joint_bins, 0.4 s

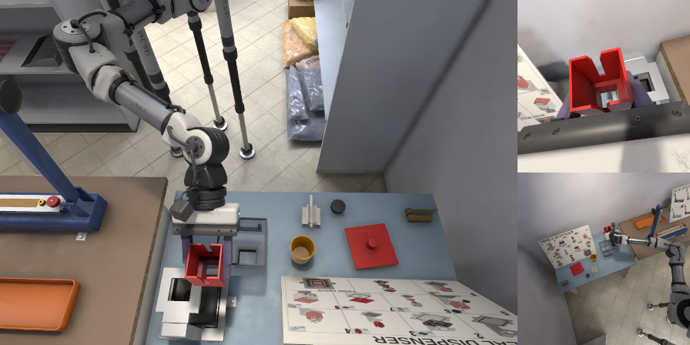R joints 72 99 -96 90 50 -60 -107, 872 -372 970, 61 -50 -61, -64 -77 0, 58. Torso joints 607. Base. Camera 1046 -357 1525, -43 28 -86, 61 79 -5

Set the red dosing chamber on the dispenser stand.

136 126 129 124 129 137 120 111 128 128 128 128
